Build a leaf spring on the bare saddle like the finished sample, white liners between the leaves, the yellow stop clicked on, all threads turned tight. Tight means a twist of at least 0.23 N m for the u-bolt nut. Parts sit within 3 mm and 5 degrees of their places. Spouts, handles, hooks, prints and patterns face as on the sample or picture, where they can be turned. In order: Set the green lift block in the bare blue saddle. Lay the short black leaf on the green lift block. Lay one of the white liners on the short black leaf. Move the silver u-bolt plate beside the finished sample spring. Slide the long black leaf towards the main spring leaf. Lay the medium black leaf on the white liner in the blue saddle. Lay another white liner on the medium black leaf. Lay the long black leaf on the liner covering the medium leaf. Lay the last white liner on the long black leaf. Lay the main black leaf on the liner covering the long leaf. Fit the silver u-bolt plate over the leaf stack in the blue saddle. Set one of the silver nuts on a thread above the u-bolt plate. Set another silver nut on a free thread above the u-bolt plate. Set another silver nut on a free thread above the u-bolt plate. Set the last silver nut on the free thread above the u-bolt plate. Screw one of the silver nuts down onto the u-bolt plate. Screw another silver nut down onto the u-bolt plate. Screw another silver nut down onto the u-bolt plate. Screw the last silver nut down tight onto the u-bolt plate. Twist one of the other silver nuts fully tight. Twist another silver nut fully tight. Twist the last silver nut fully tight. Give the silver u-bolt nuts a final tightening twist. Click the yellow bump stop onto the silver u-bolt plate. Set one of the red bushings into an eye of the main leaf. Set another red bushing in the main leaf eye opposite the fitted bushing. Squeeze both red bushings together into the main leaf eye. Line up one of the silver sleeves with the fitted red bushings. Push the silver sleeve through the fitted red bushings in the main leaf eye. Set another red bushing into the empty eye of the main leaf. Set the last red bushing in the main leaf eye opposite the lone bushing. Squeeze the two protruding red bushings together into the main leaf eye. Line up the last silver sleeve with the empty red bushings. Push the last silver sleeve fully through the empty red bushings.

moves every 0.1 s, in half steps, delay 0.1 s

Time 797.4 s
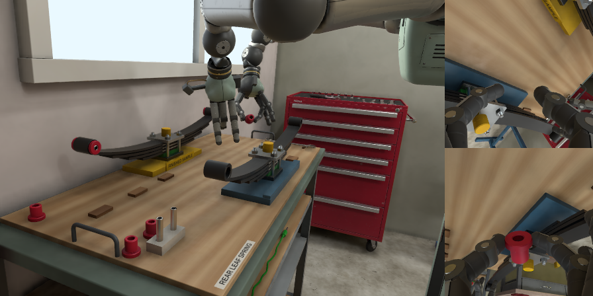C515 R525543536501591458596510524025t500477645i523578645m500520646r477578645e593442581 L497536475502589545468458585033t500526645i523398630m500476646r477397629e521474373

R562498553533442505500e500472491 L488492402466438487500e498432490
R564498552533444505500e507484501 L489494404466438487500e496436500
R564498552533442505500e511482504 L487494405466438487500e494438507
R563500550531442505500e514486507 L489496415468446488500e494446511
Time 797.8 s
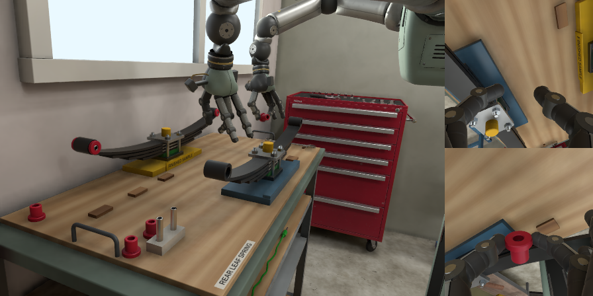C515 R539543548510598485576502565025t500477645i523578645m500520646r477578645e596437582 L494536453496598520428484567033t500526645i523398630m500476646r477397629e521459370

R560502549531446505500e518492511 L492496429473454490500e494450516
R552514542526454504500 L495496452481468493500e495460518
R540524530519466502500 L498496472488482497500e496474511
R528520513512482501500 L500498485e497488508
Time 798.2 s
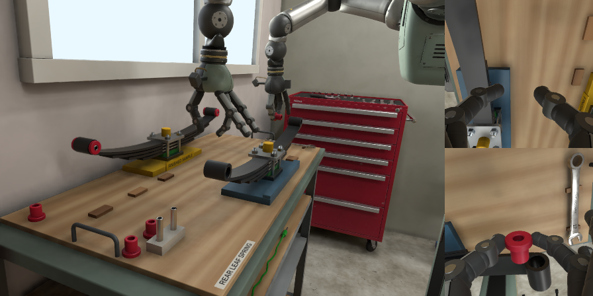C515 R550545559507599509547489588025t500477645i523578645m500520646r477578645e600435584 L492535439500600502410499544033t500526645i523398630m500476646r477397629e520451372

R517508499 L501498497497498499500
R511502495
R505500497500500500500 L503500501
hold
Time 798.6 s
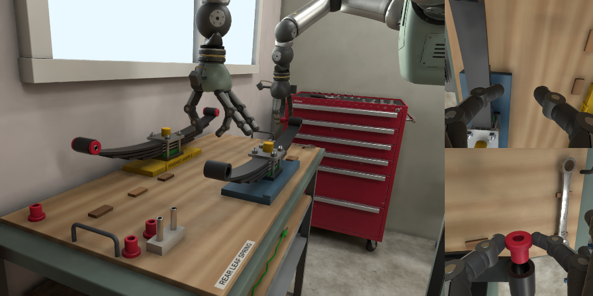C515 R553548559506599513543486589025t500477645i523578645m500520646r477578645e600435584 L491535438500600500409500542033t500526645i523398630m500476646r477397629e520450373

hold
R507498497499500498500
R513498494498500496500
R515498493
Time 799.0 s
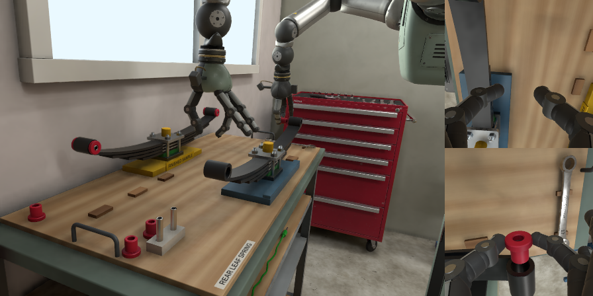C515 R555548559508599512542485590025t500477645i523578645m500520646r477578645e600435584 L491536438500600500409500542033t500526645i523398630m500476646r477397629e520450372

R513498494497500499500
R511498495493500503500
R510498498489500505500
R509498500485500507500e540520530
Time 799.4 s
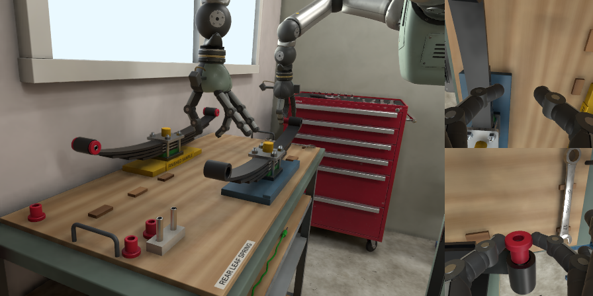C515 R556547558506600508542490590025t500477645i523578645m500521646r477578645e604436587 L491536438500600500409500542033t500526645i523398630m500476646r477397629e520450372

R510498502482500508500e553534539
R512498501480500509500
R512498501480500509500
R511500499482500508500
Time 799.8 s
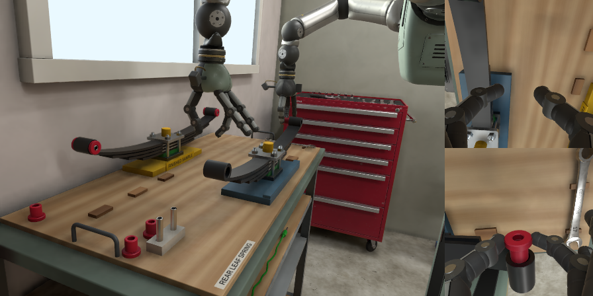C515 R557547558499600494543506590025t500477645i523578645m500520646r477578645e615441595 L491535438500600500409500542033t500526645i523398630m500476646r477397629e520450372

R509500500485500505500
R506500499490500502500
R502500499
hold
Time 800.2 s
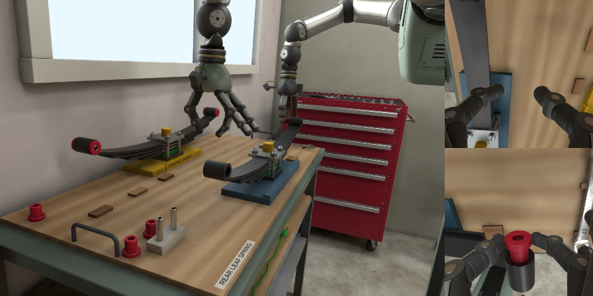C515 R557547558496599486542514590025t500477645i523578645m500520646r477578645e620443597 L492535438500600500409500542033t500526645i523398630m500476646r477397629e520450372

L502498499
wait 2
Rt500505499m500492498
Rt500501500m500499500
Rt500499500m500501500
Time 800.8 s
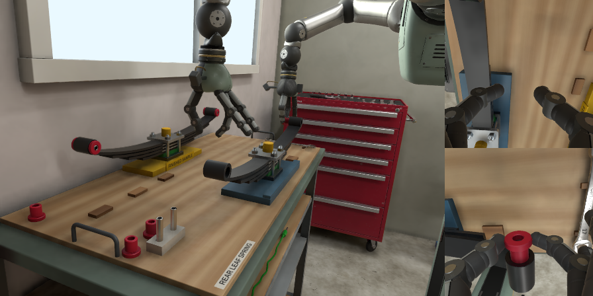C515 R557547558497599486542514590026t500476645i523578645m500521647r477578645e620443597 L492535438500600500409500542033t500526645i523398630m500476646r477397629e520450373

hold
Rt500499500m500500499
Rt500499500m500501500
Rt500495500i500502499m500505500r500502499
Rt500491500i500513493m500509500r500512494
Rt500494500i500516491m500507500r500514492
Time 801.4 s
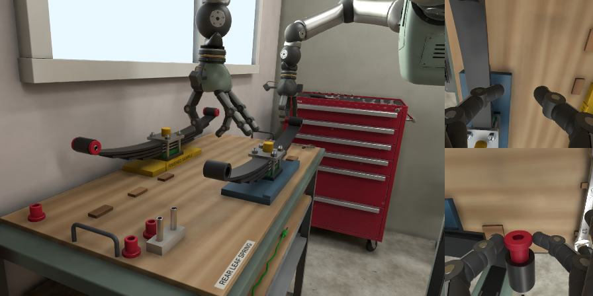C515 R557547558497599486542514590031t500474645i523578645m500523647r477578645e620443597 L492535438500600500409500542033t500526645i523398630m500476646r477397629e520450373

Ri500515491r500514492
Ri500511492m500501500r500513491
Ri500508493r500511492
Rr500508494
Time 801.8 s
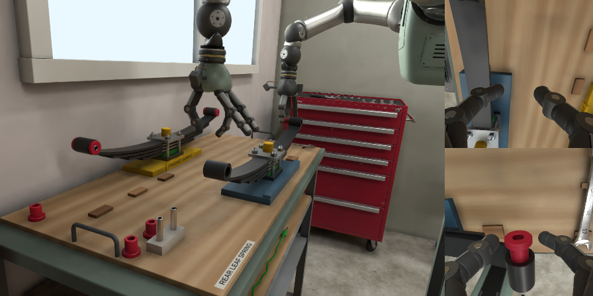C515 R557547558497599486542514590044t500468645i523597634m500530647r477596635e620443597 L492535438500600500409500542033t500526645i523398630m500476646r477397629e520450373

hold
Ri500505495r500502498
hold
hold
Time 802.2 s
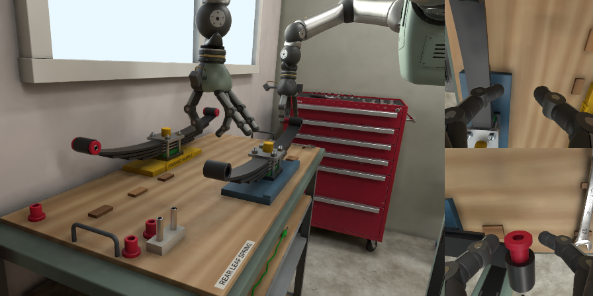C515 R557547558497599486542514590044t500468645i523597634m500530647r477601631e620443597 L492535438500600500409500542033t500526645i523398630m500476646r477397629e520450373

R503476505502514499500r500503497 L491500486501488502500e503492497
R501458513502530499500 L479504470501476502500e507486490
R500466520503550497500 L469506452500462500500e509484485
R498480525504568494500 L458508438500450500500e510482484
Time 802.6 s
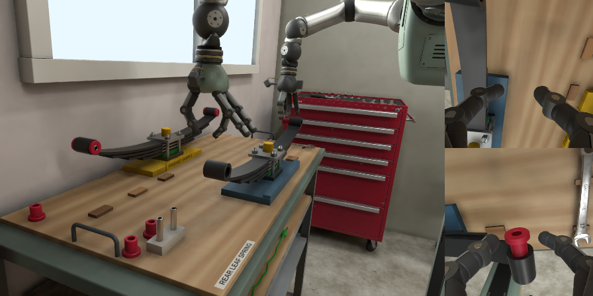C515 R557542560495599488556513582044t500468645i523597634m500530647r477600632e623441597 L488536434500600500405500530033t500526645i523398630m500476646r477397629e522448370

R498488529504574494500 L449512429500442500500e511478486
R499490531504576494500 L443512425501438502500e511482486
R499488531506576493500 L442510423501436502500
R498488529506576493500 L446514421500436500500
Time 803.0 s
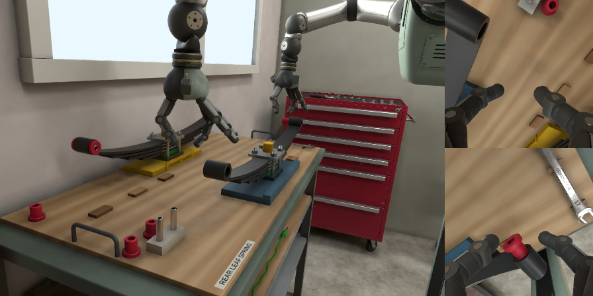C515 R557540567495600493592507539044t500468645i523597634m500530647r477600631e624441598 L476539418500600500401500486033t500526645i523398630m500476646r477397629e524445366

R498488529506576493500 L451524428498442501500
R498488529504574494500e489496496 L458532442499452503500
R499490527504566494500 L471550461499468503500
R500492524505556496500 L485568476498480501500
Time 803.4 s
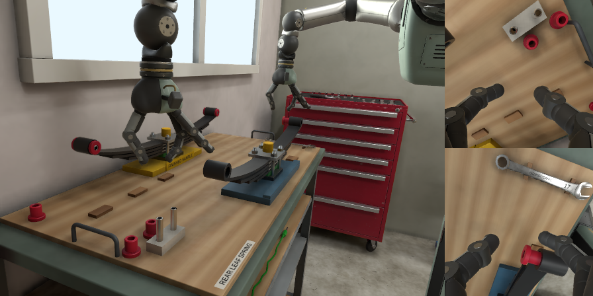C515 R556537574498600498599502483044t500468645i523597634m500530647r477600631e623441597 L465545404500600500415500447033t500526645i523398630m500476646r477397629e524450366

R501494517503540497500 L495574489
R502496510502524499500 L501566497501498502500
R503496503502510499500 L504548500
R504498500500502500500 L504528500
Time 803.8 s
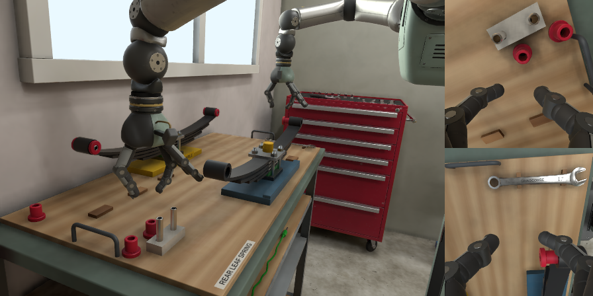C515 R555536577500600500591500458044t500468645i523597634m500530647r477600631e622441597 L464561402500600500419500442033t500526645i523398630m500476646r477397629e522457368

L503512501
R503500501500500500500
hold
R502498499
